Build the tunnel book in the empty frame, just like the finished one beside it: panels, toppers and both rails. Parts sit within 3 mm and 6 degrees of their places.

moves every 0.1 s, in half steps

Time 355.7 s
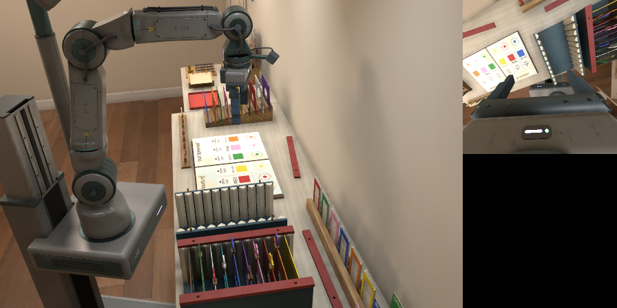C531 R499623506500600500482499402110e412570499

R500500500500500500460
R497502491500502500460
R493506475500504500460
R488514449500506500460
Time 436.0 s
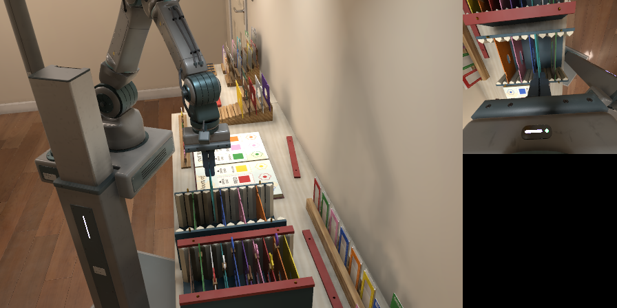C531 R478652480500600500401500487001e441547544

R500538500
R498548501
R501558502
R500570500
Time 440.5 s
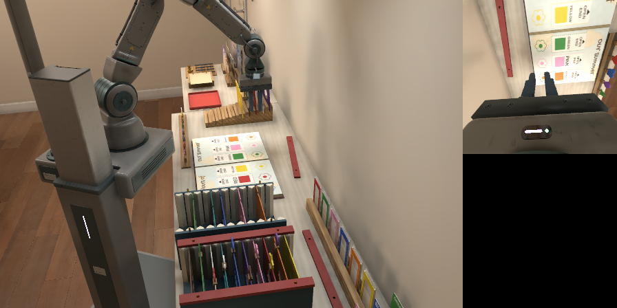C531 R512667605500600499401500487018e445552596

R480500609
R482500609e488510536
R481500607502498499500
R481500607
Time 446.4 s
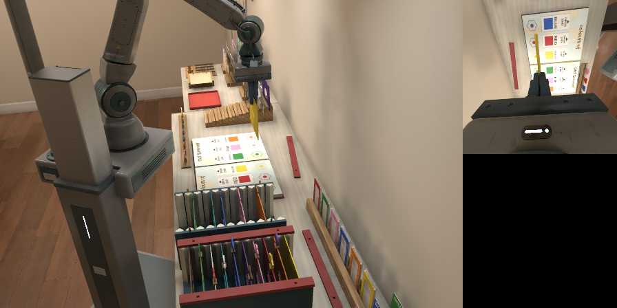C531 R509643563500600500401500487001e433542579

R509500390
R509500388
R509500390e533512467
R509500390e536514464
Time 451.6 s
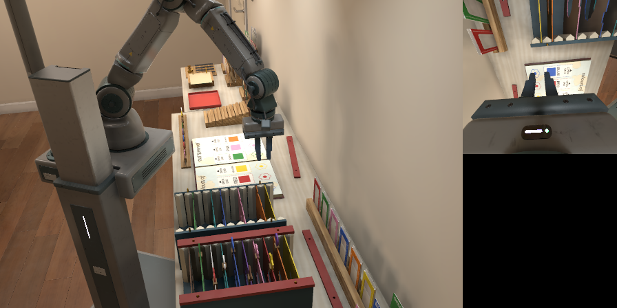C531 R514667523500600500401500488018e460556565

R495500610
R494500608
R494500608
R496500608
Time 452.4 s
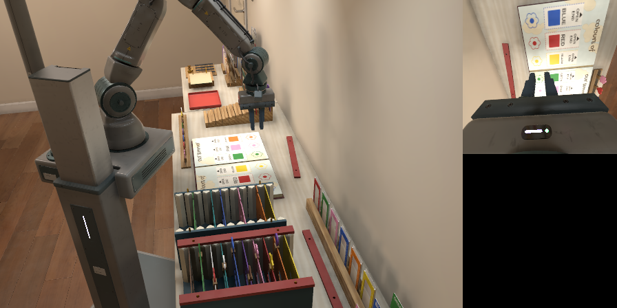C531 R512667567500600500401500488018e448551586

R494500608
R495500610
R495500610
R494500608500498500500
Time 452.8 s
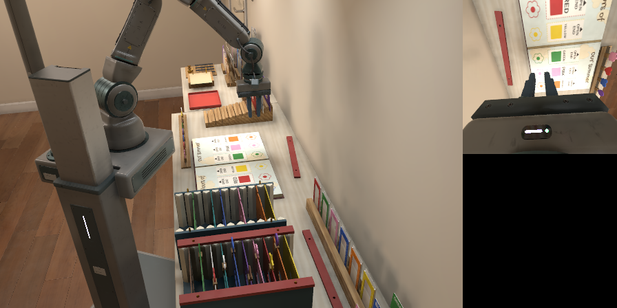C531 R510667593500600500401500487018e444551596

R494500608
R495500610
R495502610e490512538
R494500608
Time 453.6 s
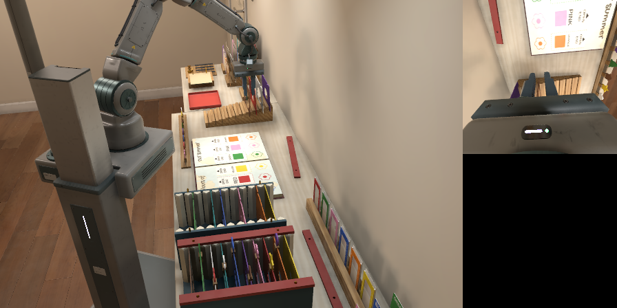C531 R507667640500600499401500487018e439559615

R494500608
R494502608
R494500608
R496500606
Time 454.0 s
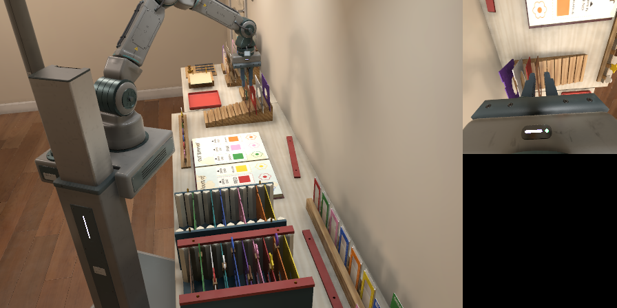C531 R506667664500600499401500487018e438567625

R497502597
R497508569
R498512541
R498508518
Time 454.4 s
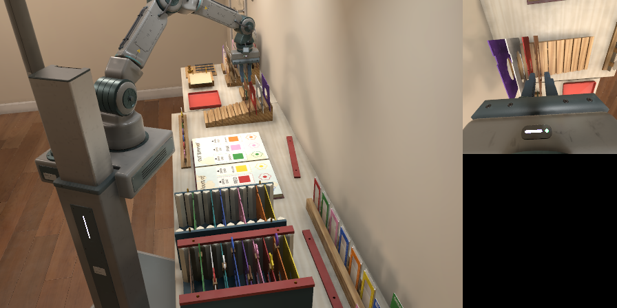C531 R505668677500600499401500487018e439574632

hold
hold
hold
hold
R502508499
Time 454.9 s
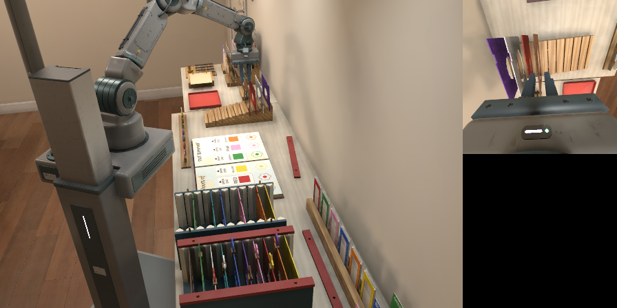C531 R505668677500600500401500487018e439575633

R502518499
R500530500
R499538498
R499534498
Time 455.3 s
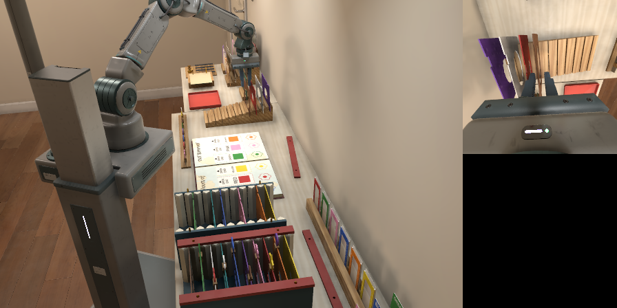C531 R505674677500600500401500487018e440577634

R502524499501498502500
R500512500
R499504498500500500500
hold
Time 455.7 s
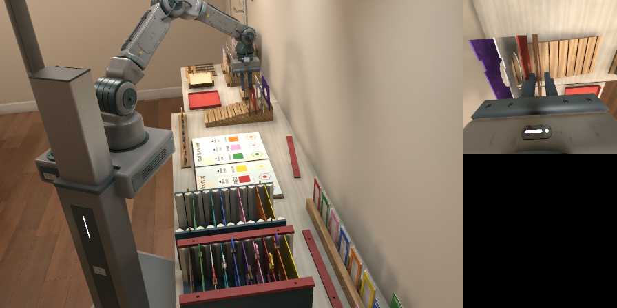C531 R505678677499600500401499486018e441579635

hold
R500500500500500500482
hold
hold
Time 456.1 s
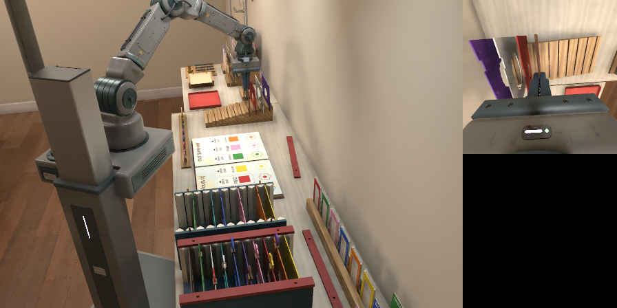C531 R505678677500600500401500486001e440578635

hold
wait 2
R500482500
R501462497
R502438487
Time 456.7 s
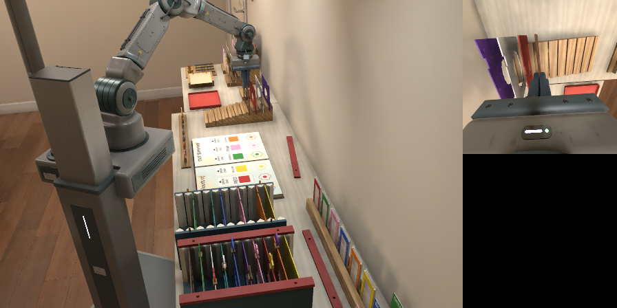C531 R505674677500600500401500486001e440577634

R504422471
R508414450
R510416433
R509422420
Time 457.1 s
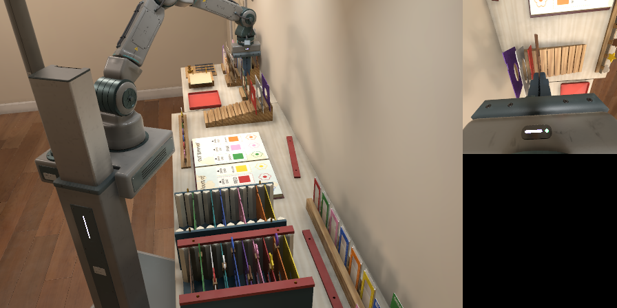C531 R507657667500600500401500486001e437566625

R510428416
R509444407
R510460399
R510476392
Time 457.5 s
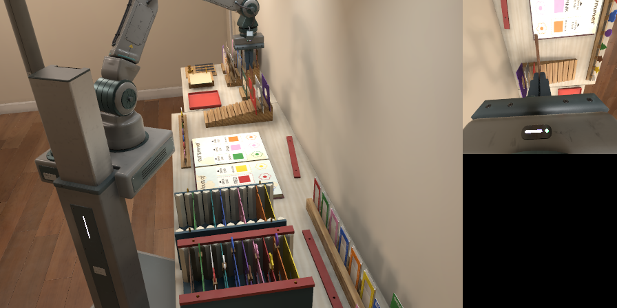C531 R509644647500600500401500486001e434555613

R509490390
R509498388
R509500388
R509498388
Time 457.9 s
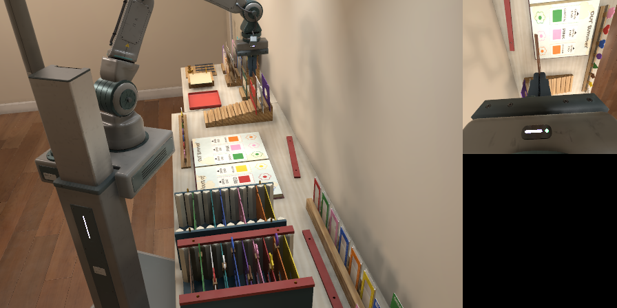C531 R511643623499600500401500486001e434549603

R509498388
R509500388
R509500388
R509500388
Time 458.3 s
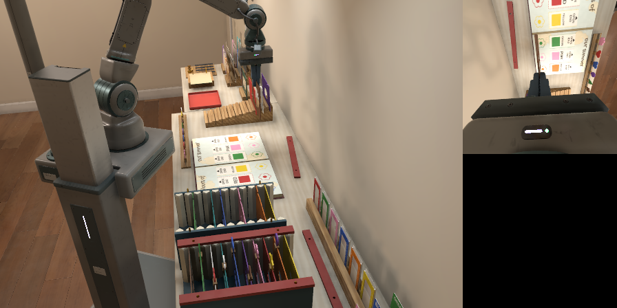C531 R513643599499600500401499486001e435546594

R509500388
R509500388
R509500388
R507500389
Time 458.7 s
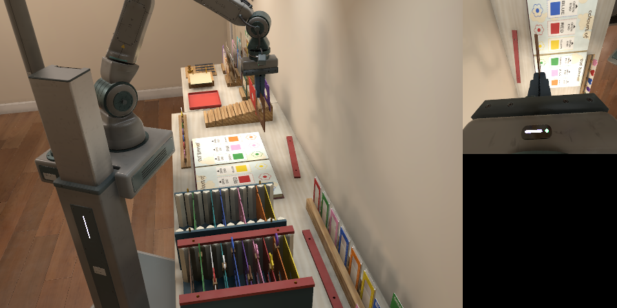C531 R515643578499600500401499486001e438546586

R502500389
R495498387
R487498388
R478500391500502500500
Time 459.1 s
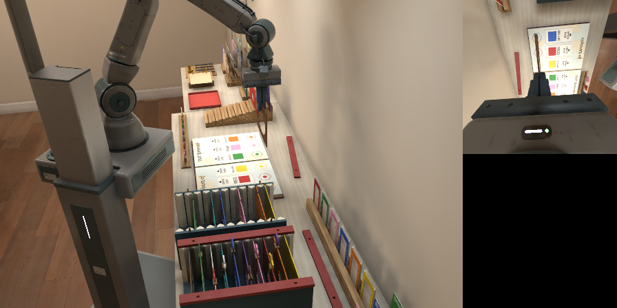C531 R515643551499600500401499486001e442546579

R470500394
R462500395
R454500397
R446500403
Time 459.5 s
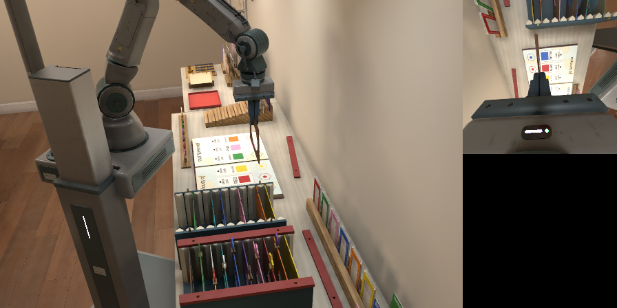C531 R507643528499600501401499487001e442545571

R439498407497500499500
R430498413
R425500416
R422500420
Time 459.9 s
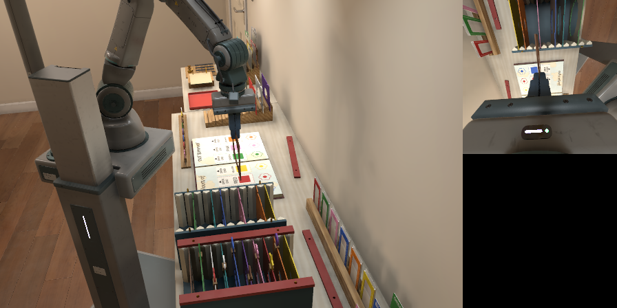C531 R493643509500600500401500487001e438543564

R419498423
R416500426
R416500426
R416500426
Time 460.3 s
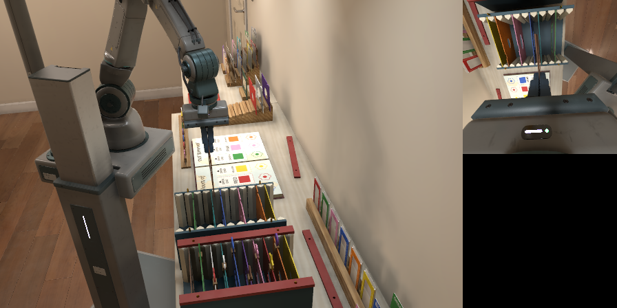C531 R475643492500600500401500487001e434542557

R418502427
R431512438
R446524451
R468532471
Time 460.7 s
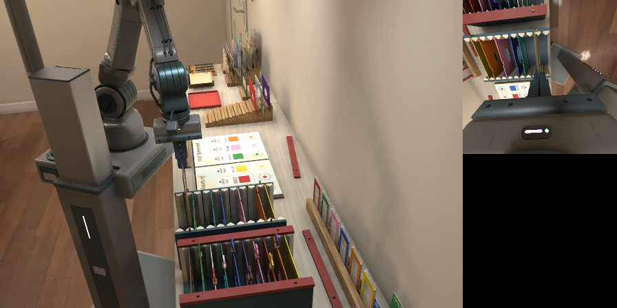C531 R460646479500600500401500487001e435543550

R487534488
R497522497
hold
hold
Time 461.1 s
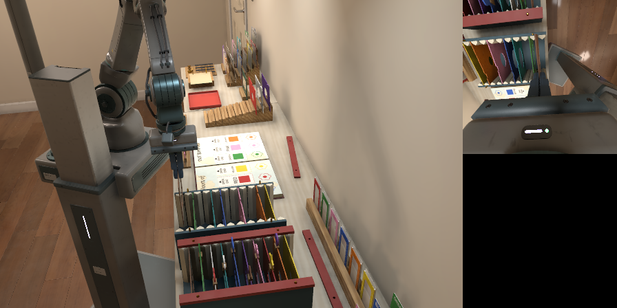C531 R459650477500600500401500487001e438545548

hold
hold
R501510504
R499522504500502500500
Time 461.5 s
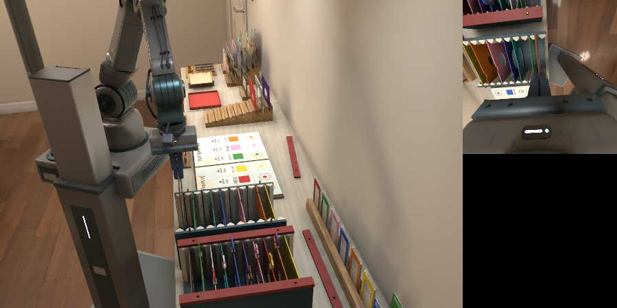C531 R459652477500600500401500487001e438545548

R501532504
R501538502
R500548500
R500558500
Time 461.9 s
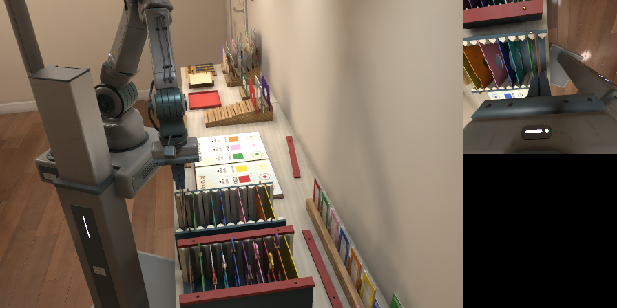C531 R459661478500600500401500488001e442547545

R500570500
R498578501
R498580501
R500572500
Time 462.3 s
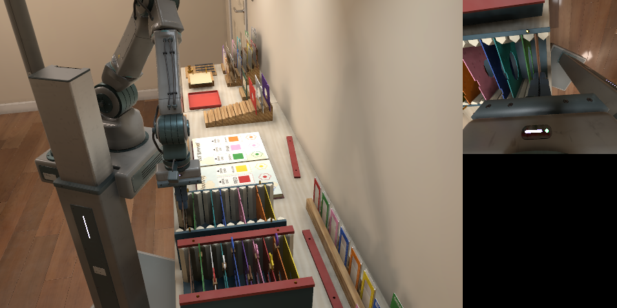C531 R459678478500600500401500488001e449554538

R500554500
R498536501
R498516501500500500500
hold
